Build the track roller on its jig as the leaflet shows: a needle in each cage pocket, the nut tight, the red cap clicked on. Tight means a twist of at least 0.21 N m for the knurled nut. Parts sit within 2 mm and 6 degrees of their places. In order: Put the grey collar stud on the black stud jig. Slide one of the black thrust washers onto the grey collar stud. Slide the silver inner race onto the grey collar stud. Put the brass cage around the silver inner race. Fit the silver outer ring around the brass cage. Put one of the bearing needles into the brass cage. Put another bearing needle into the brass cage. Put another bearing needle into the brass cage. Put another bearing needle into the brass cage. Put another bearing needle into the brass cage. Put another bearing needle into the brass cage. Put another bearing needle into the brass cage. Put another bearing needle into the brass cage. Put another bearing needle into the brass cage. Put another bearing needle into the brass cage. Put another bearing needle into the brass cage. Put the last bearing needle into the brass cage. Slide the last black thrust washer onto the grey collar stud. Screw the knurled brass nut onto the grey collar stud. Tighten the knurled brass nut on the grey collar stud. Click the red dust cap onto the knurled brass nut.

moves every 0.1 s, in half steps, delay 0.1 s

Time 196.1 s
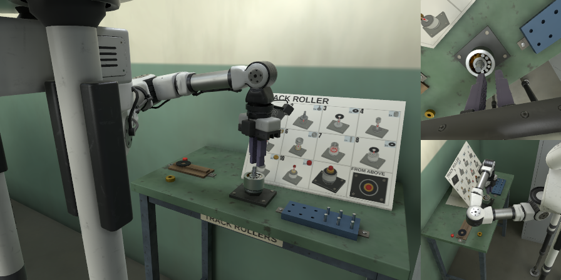C516 R535572429500600500554500416015e453528470

R592502444
R592504444
R592504444
R592510444
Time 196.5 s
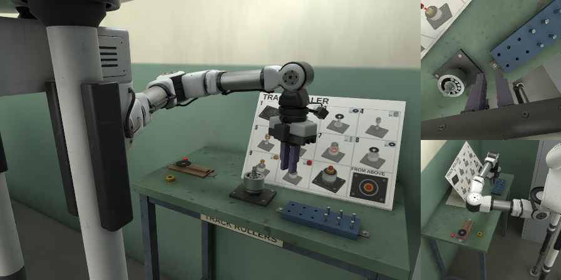C516 R552572418499600500554501416015e475525466

R589518444
R577540452
R559558464
R535564480
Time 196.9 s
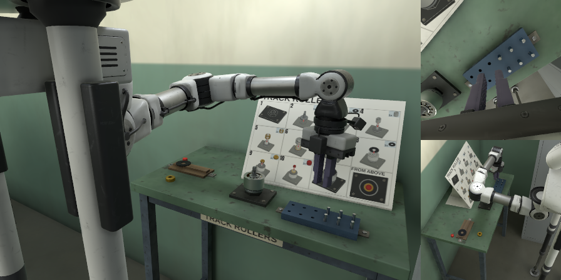C516 R571578406499600500554501416015e494526458

R515556492
R501534498e502528501
Re499514502
hold
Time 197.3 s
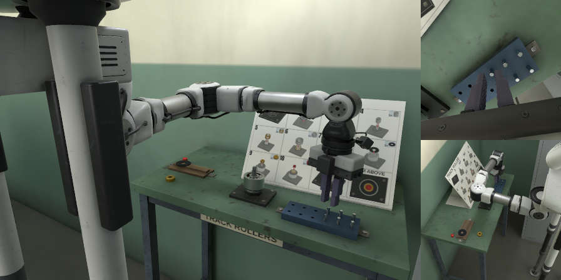C516 R574587404500600500554500416015e499531456

R500500500
R500502500
R500516500
R501528498
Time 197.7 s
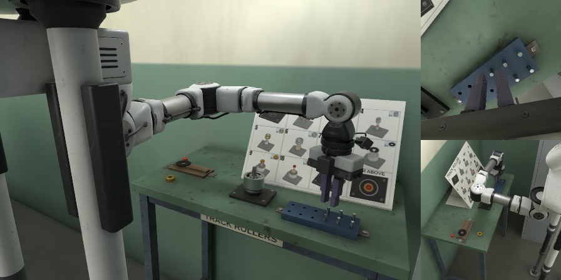C516 R574588404500600500554500416015e499532456

R501524498
hold
hold
R500500500500500500485
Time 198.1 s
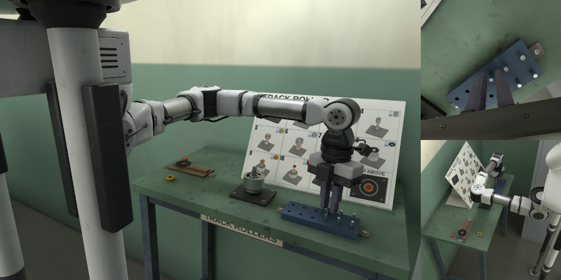C516 R574591404500600500554500416015e499534456

hold
hold
hold
hold
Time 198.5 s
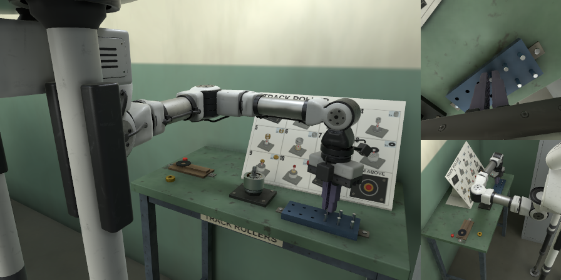C516 R574591404500600500554500416005e499534456

hold
hold
hold
R500474500
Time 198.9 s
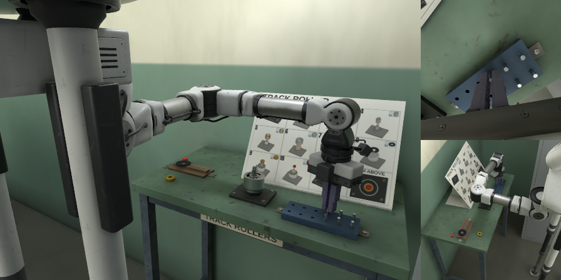C516 R574591404500600500554500416005e499534456

R497448503
R488422511
R475416523
R454428542
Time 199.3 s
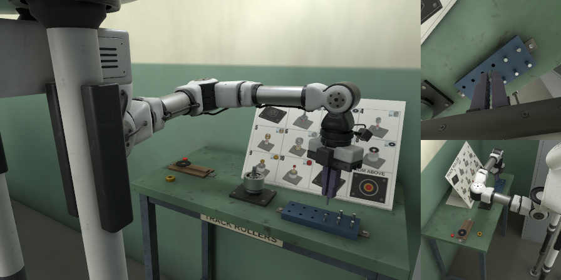C516 R572580405500600500554500416005e498529457

R435452558
R425476567
R421492572
R418498572
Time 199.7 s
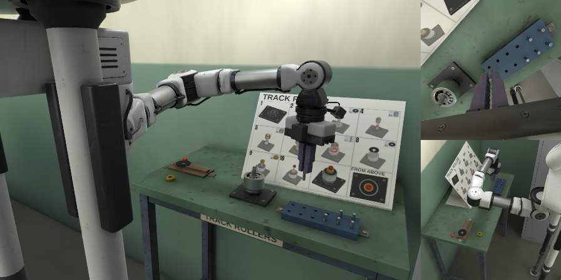C516 R559571417500600500554500416005e484524463

R418500572e397518529
R422504570e401518521
R429510566
R446520549
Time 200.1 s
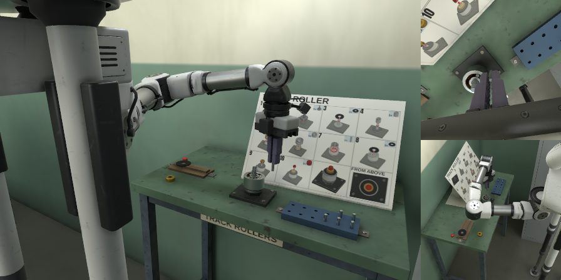C516 R543572432500600500554500416005e463527469

R467524530
R487518512
hold
hold
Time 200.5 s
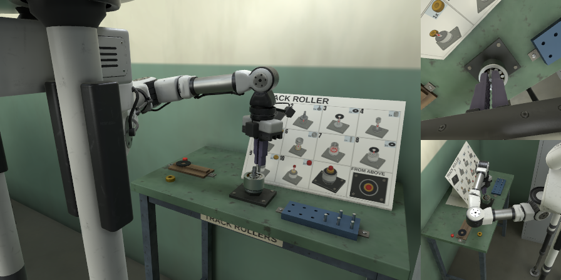C516 R537575438500600500554500416005e453530470

R499500502
hold
R500506500
R501510498
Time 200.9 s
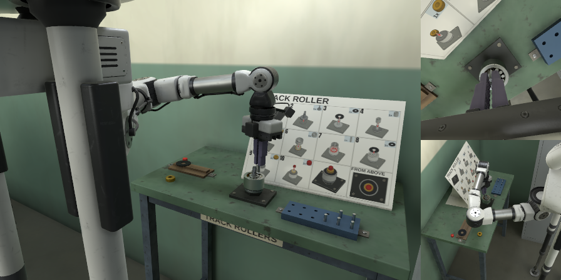C516 R537575438500600500554500416005e452530470

R501512498
R500512500
R500512500
R500512500
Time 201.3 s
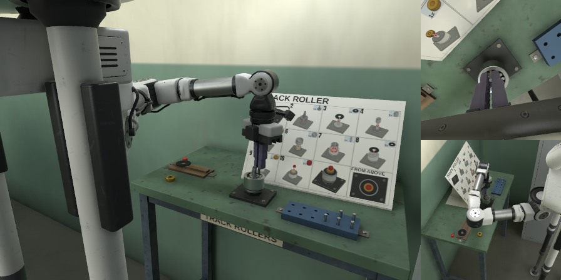C516 R537578438500600500554500416005e453531470

R500510500
R500512500
R500512500
R500512500
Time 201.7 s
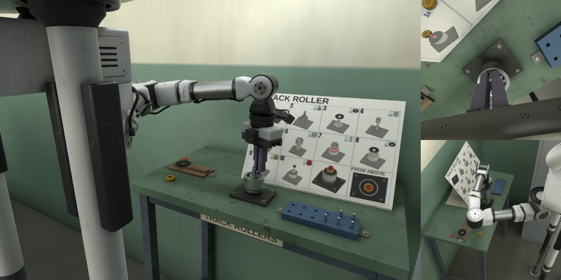C516 R537580438500600500554500416005e452532470

R500510500
hold
R500502500501500498510
hold
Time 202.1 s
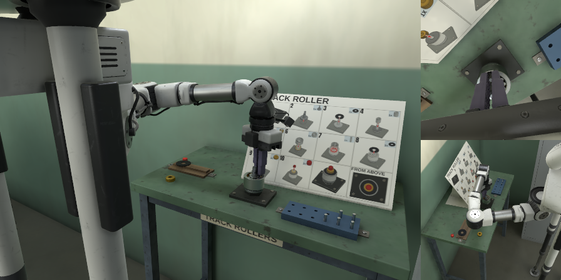C516 R537582438500600500554500416005e452533470

R500500500500500500500
hold
hold
hold
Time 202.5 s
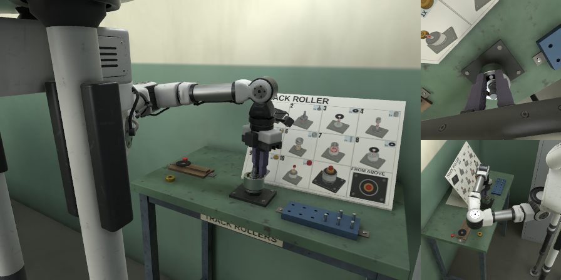C516 R537582438500600500554500416015e452533470

hold
hold
R500478497500498500500
R504458493500496500500
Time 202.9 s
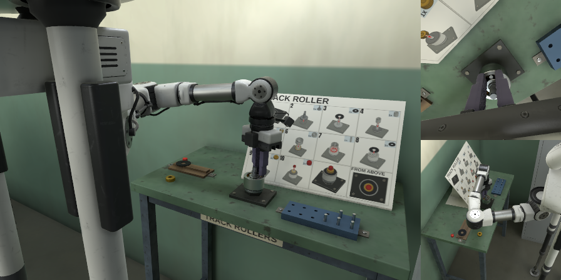C516 R537582438500600500554500416015e452533470

R520454473500490500500
R540466450500482500500
R558480428500476500500
R568490416500474500500
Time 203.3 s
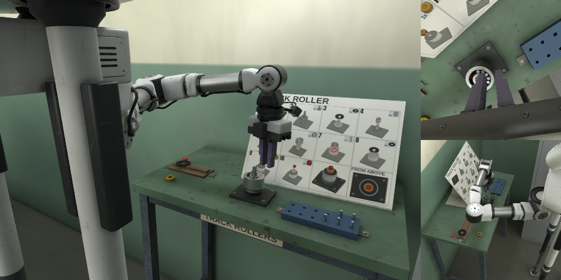C516 R542574431500600500562500421015e458528469

R572496412498472499500
R572500409498470499500
R570504410498470499500
R569512412500472500500
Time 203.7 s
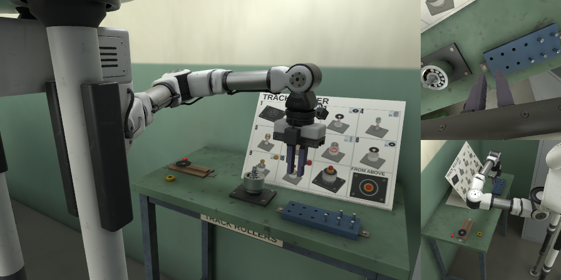C516 R555573415500600500575500433015e479524465

R560534422500474500500
R550554438498478499500
R529562462498482499500
R513556485498488499500e519536493
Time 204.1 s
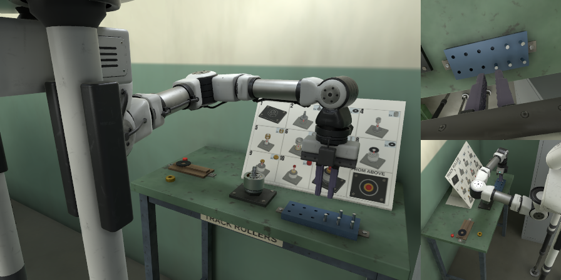C516 R567579399500600501586501449015e497524456

R503536497e500524503
Re497514503
hold
hold
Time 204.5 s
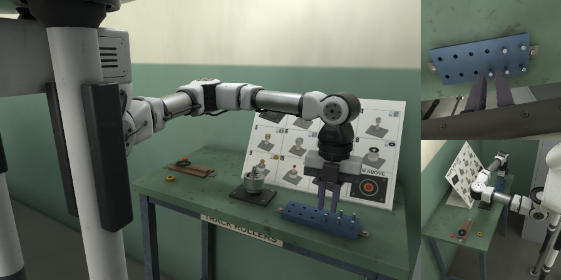C516 R569587396500600500588500453015e499529456

R500516500
R500530500500500500485
R497526500
hold
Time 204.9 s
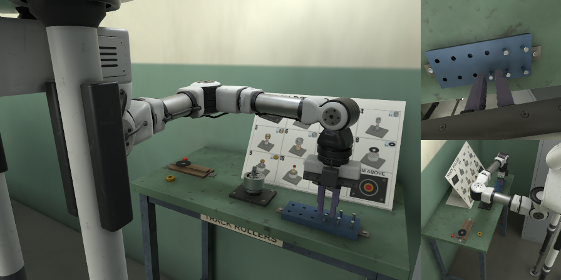C516 R569591397500600500588500453013e499531456

R500500500
hold
hold
R500472500
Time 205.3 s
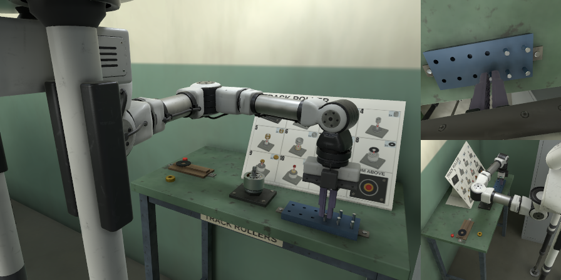C516 R569591397500600500588500453006e499531456

R499442502
R494414508
R486404517
R468414541
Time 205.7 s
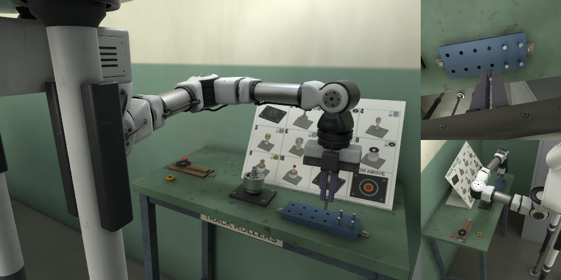C516 R568578397500600500588500453006e498526456

R450434562
R436464582
R430484590
R426498594
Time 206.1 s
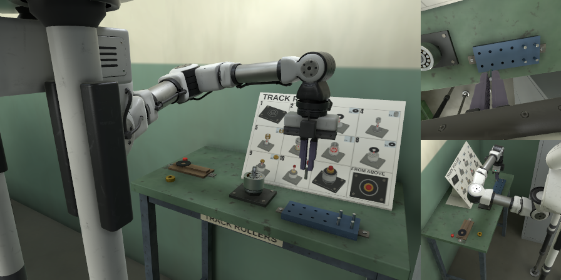C516 R558567411501600500588499453006e485520462

R424500593502498501500
R425502592
R429506587
R441514573
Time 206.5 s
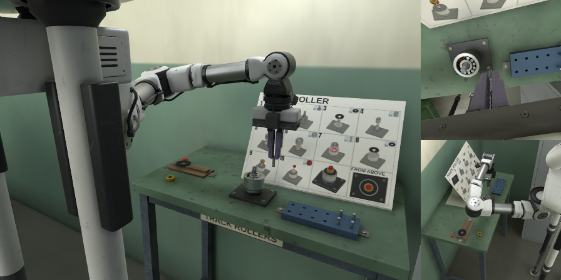C516 R544567428500600500589500454006e463522468

R458524553
R478536529
R494544510
R500532500
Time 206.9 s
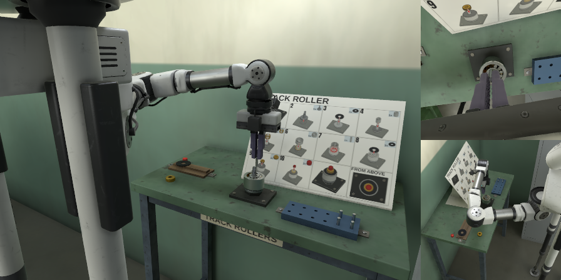C516 R535571439500600500589500454006e450526470

hold
hold
hold
R500502500
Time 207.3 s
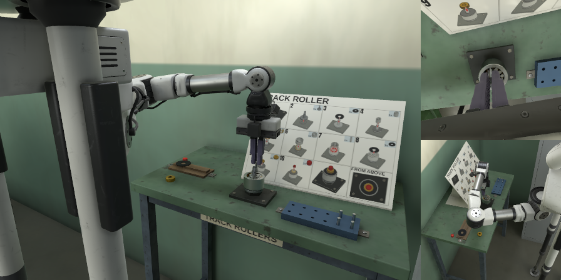C516 R535575439500600500589500454006e450528470

R500508500
R500512500
R500512500
R500512500
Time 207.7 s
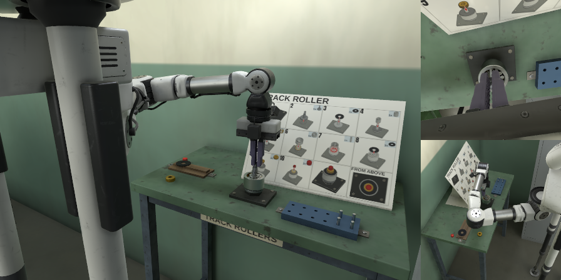C516 R535577439500600500589500454006e450529470

R500512500
R500512500
R500512500e499514502
R500512500
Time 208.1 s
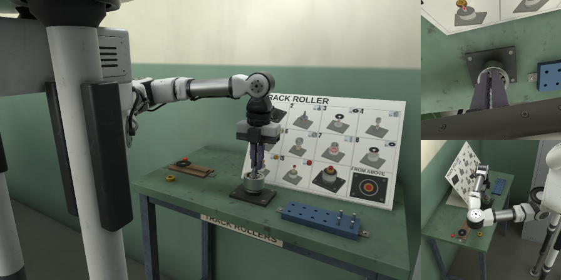C516 R535579440500600500589500454006e450530470

R500512500
R500512500
R500508500
R500504500500500500510
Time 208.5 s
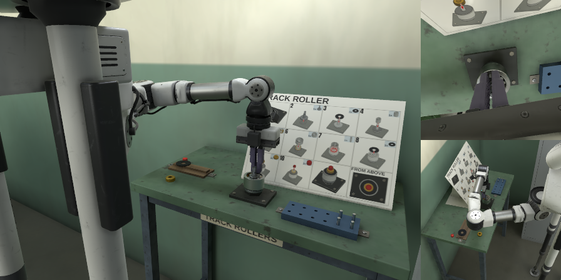C516 R535582440500600500589500454006e450532470

hold
hold
hold
hold
